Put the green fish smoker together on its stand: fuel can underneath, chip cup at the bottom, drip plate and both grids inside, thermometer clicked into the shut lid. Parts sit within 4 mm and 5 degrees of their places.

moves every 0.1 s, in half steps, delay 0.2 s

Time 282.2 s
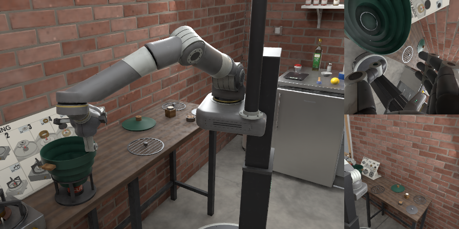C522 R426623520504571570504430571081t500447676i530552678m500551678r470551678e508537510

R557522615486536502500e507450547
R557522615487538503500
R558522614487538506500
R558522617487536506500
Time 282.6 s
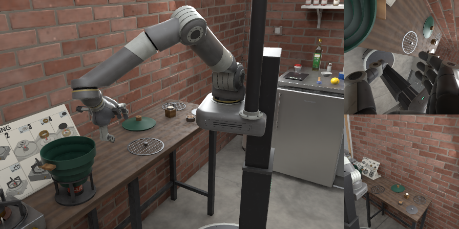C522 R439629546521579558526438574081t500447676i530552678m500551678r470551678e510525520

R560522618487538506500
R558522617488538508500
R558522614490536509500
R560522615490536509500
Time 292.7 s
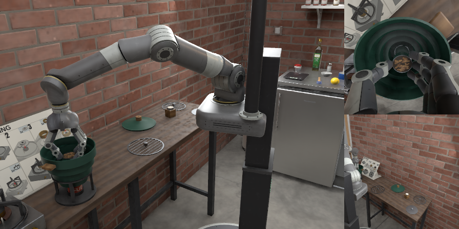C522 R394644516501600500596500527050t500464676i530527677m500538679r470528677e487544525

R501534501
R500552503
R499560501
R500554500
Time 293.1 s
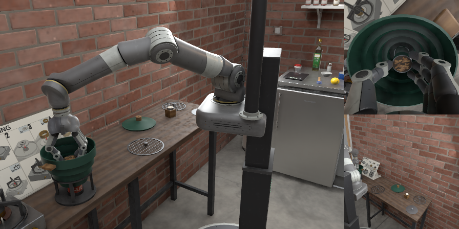C522 R394651517501600500596499527050t500464676i530527677m500538679r470528677e485547525

R501540499
R501526501500498503500
R501518501
R500508500500500500500
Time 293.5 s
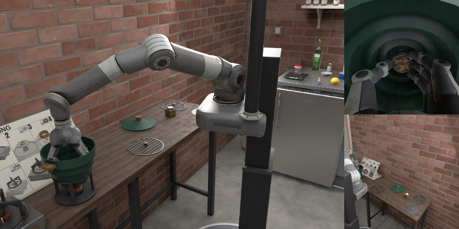C522 R394660517501600500596499527050t500464676i530527677m500538679r470528677e483551524

hold
hold
hold
Rt500505499i500501500m500493498
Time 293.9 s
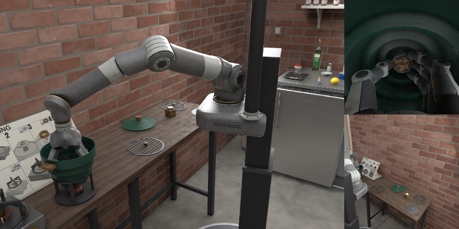C522 R393661517500600500596500527051t500464676i530525677m500538679r470527677e483552524

Rt500499500i500501500m500499500
Rt500498500i500502500m500502500r500502500
Rt500497500i500504500m500503500r500504500
Rt500496500i500505500m500504500r500505500
Rt500495500i500506501m500504500r500506501
Rt500494500i500506501m500505500r500506501
Rt500493500i500507501m500505500r500507501
Rt500492500i500508501m500506500r500507501
Rt500491501r500508501
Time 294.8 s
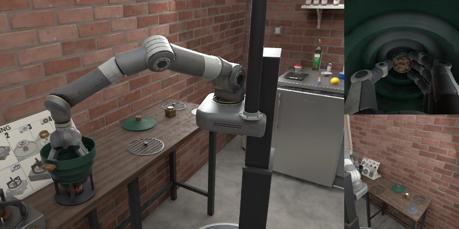C522 R393661517500600500596500527053t500464675i530527676m500540678r470528676e483552524

Ri500508501m500506500r500508501
Rt500490501i500509502m500507500r500508501
Rt500489501r500509501
Rt500488502i500509503m500507501
Rt500487502i500510502m500507501r500509502
Rt500486502i500510502
Rm500507501r500509502
Rt500485502i500511502
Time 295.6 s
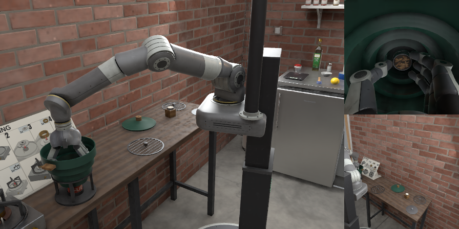C522 R393661517500600500596500527056t500463675i530529677m500542678r470531676e483552524

Rt500484502m500508501
R501500501t500497501i500508502m500496500r500506502
R501490501t500500501i500506502m500495500r500504502
R501466501i500505501
R501432501m500494499
R504402504t500501500
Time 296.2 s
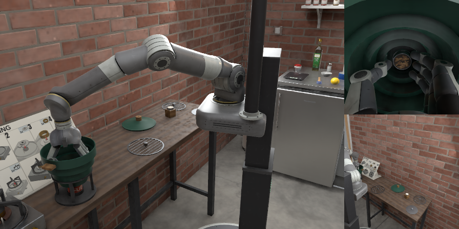C522 R393659517501600500596499527054t500462676i530532678m500539679r470534678e483551524

R508384509
R520386528m500499500
R538398555
R555424580500502497500
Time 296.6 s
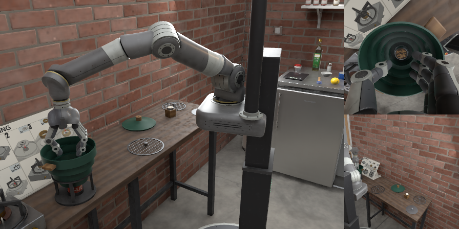C522 R396634520499600500596501527049t500463676i530534678m500535678r470535678e490536527

R567452596
R572480605
R571498608
R573510606502502496500
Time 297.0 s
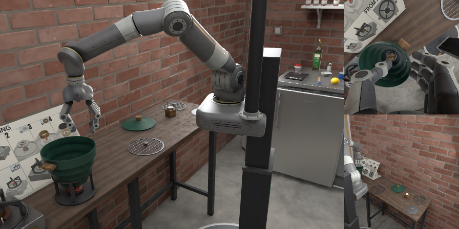C522 R407622537500600499596501527049t500463676i530534678m500535678r470535678e499523533

R573520606
R573526606
R573528606503502497500
R573526606
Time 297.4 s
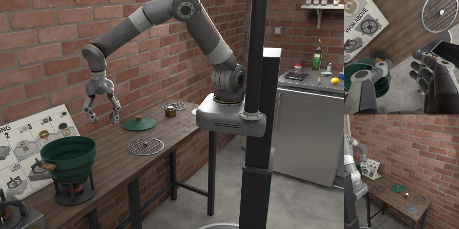C522 R425626563501600499597499526049t500463676i530534678m500535678r470535678e509510544

R570526603
R572528605500502497500
R572528605
R570526603503502497500
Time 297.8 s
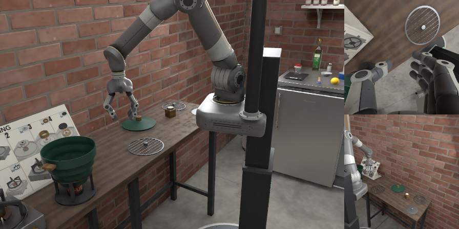C522 R441632587502600500597498525049t500463676i530535678m500535678r470535678e512505554

R572526602503502497500
R572526602
R572526605
R570526603501502499500
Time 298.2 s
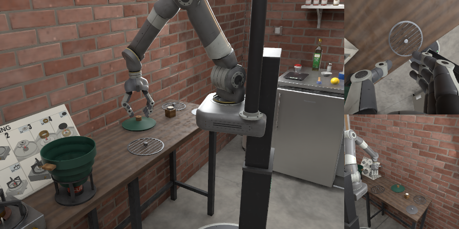C522 R457638610503600500597497524049t500463676i530535678m500535678r470535678e512503564

R570528603
R570528603
R572526605501502499500
R572526605
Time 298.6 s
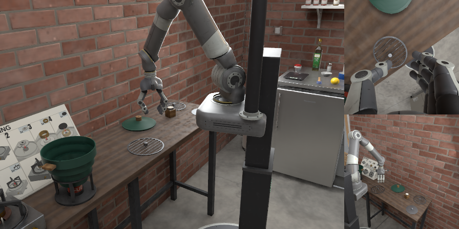C522 R473645633503600500597497523049t500463676i530535678m500535678r470535678e507504576

R570526603503502497500
R570526603
R570526603
R572526605501502499500
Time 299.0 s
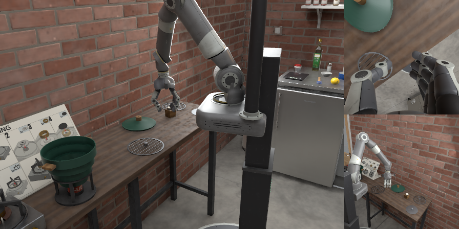C522 R488651656505600501597495522049t500463676i530535678m500535678r470535678e502508592

R572526602
R572526602
R570526603501500499500
R570526603501502499500
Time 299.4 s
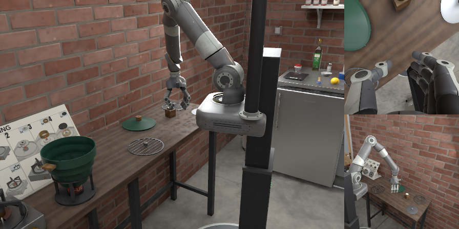C522 R504657680506600501598494521049t500463676i530535678m500535678r470535678e500516612

R570526603
R572528602
R572528602501502499500
R570530603
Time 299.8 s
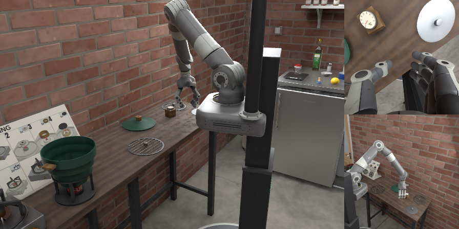C522 R518662700506600500598494520049t500463676i530535678m500535678r470535678e502524627

R569532602
R563534592
R552534577504502499500
R535532552
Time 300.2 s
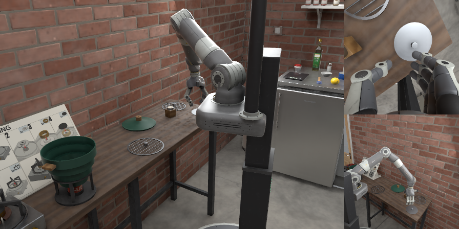C522 R536670725507600500598493519049t500463676i530535678m500535678r470535678e511541650

R514528525
R501520507
R499508501
hold
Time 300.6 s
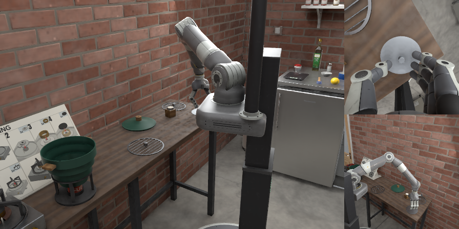C522 R540677733508600501598492519049t500463676i530535678m500535678r470535678e514548656

hold
hold
R501514499t500505500i500496500m500496500r500495500
R501528499t500513500i500488500m500488500r500487500
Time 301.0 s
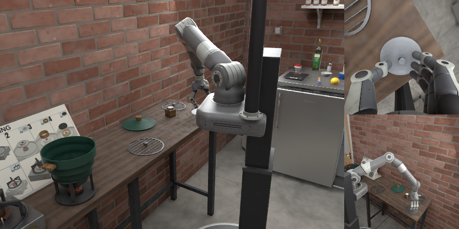C522 R540677733508600501598492518049t500463676i530535678m500535678r470535678e514548656

R501528499
R500522500t500513500i500488500m500488500r500487500
R499512499t500513500i500488500m500488500r500489500
R499504499t500506500i500495500m500495500r500494500
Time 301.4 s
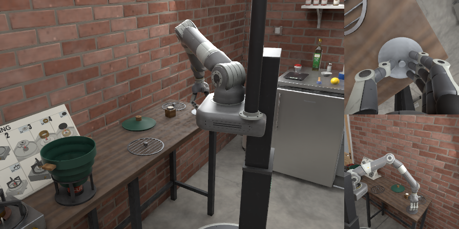C522 R541682733508600501598492518029t500473676i530525678m500525678r470524679e514551657

Ri500495500m500501500r500495500
Rt500503499i500500499m500497499r500499499
Rt500507497i500498499m500495498r500497498
Rt500510496i500497499m500492498r500496498
R500494500t500510496i500497499
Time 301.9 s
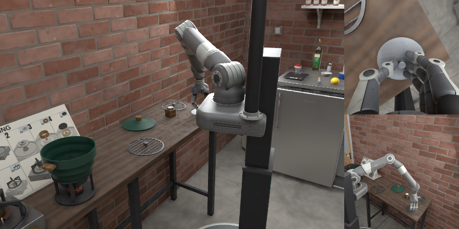C522 R541683732508600501598492518018t500480676i530516677m500521678r470514677e514552658

R500486500m500492497
R500474500i500498499m500491497
R500466500m500490497r500499500
R501470501i500499500m500489497
R501480501
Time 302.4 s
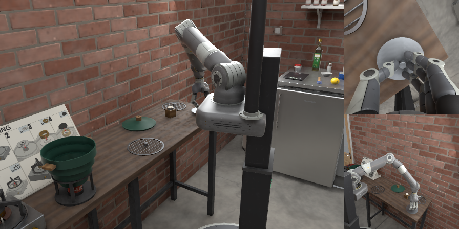C522 R541680732508600502598492518017t500482675i530514677m500522679r470512677e514550657

R500490500
hold
hold
hold
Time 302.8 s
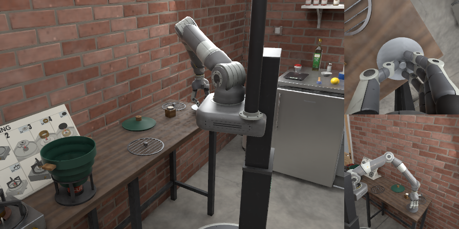C522 R541675733508600502598492518017t500482675i530513676m500522679r470511677e514547655

R490494482
R474488462
R453478432
R437472408
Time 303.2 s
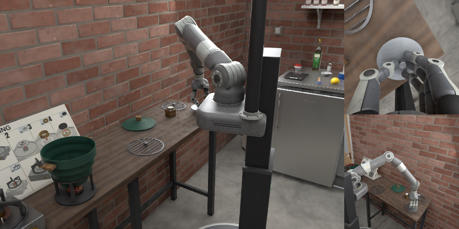C522 R538674729508600502598492518017t500482675i530513676m500522679r470511677e512544653

R427468396
R427466394
R427468394
R427468394
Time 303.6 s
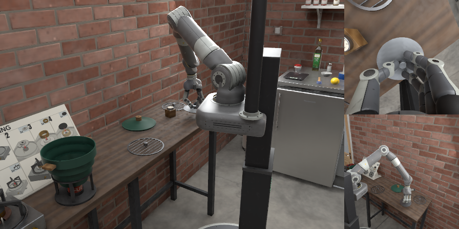C522 R525669710508600502598492518017t500482675i530513676m500522679r470511677e505534641

R426468392e479450409
R426468392e486454408
R427468394
R427468394
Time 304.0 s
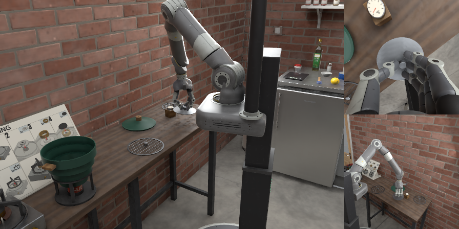C522 R509662686508600502598492518017t500482675i530513676m500522679r470511677e499521620

R426468395
R427468394t500507498m500488496r500499500
R427468394
R426468395
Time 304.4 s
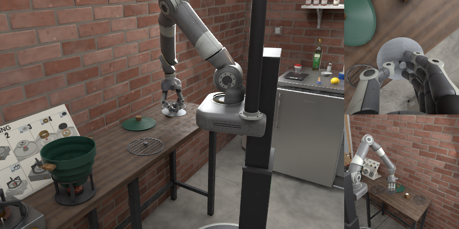C522 R493654662508600502598492518017t500482675i530513676m500522679r470511677e498513598

R426470395
R427470394499500499500
R428468395
R427468394
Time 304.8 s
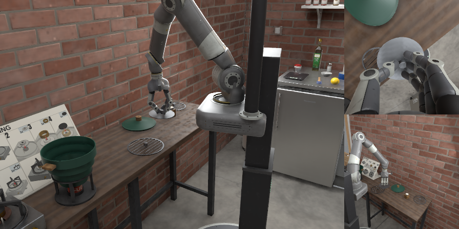C522 R474647635508600502598492518016t500482676i530513676m500521679r470510677e502507574

R426470395
R427470396
R427468396
R427468394
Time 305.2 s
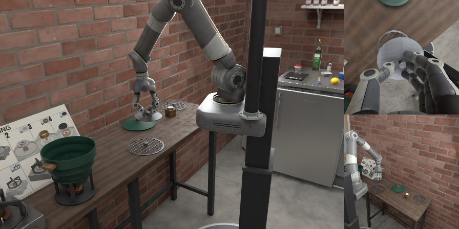C522 R460640614508600502598492518016t500482676i530513676m500521679r470510677e506506563

R427470394
R428470395
R427468396
R427468396
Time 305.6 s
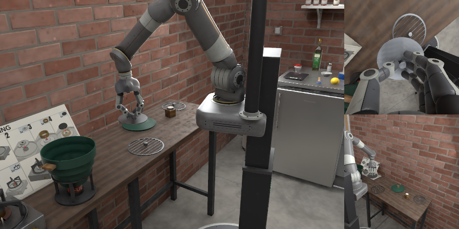C522 R444633591508600502598491518016t500482676i530513676m500521679r470510677e509507551

R427470394
R427470394
R427470394
R427470396
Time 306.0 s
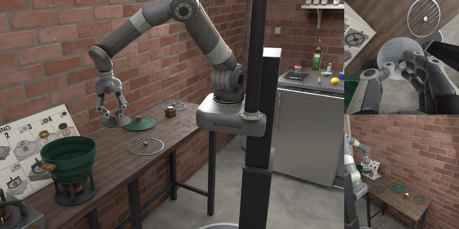C522 R426625564509600502598491518016t500482676i530513676m500521679r470510677e506514540

R426474395i500499500m500487496
R427482394
R427494394
R426508395
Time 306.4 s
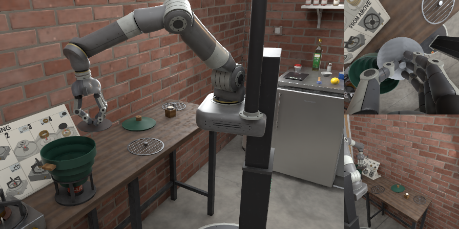C522 R409620540509600502598491518016t500482676i530512676m500521679r470510677e498524532

R432538408
R445568423
R467586457499500501500
R488586487
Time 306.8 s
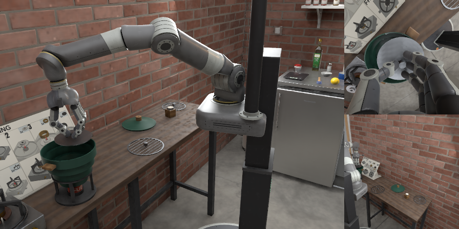C522 R395628518509600502598490518016t500482676i530512676m500521679r470510677e486542528

R497564503
R498538504
R500518503
hold
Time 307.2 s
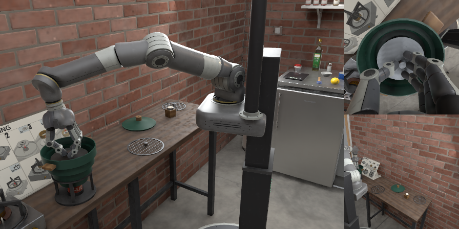C522 R393641516509600502598491518016t500482676i530512676m500521679r470510677e483549526

hold
hold
hold
R500520503
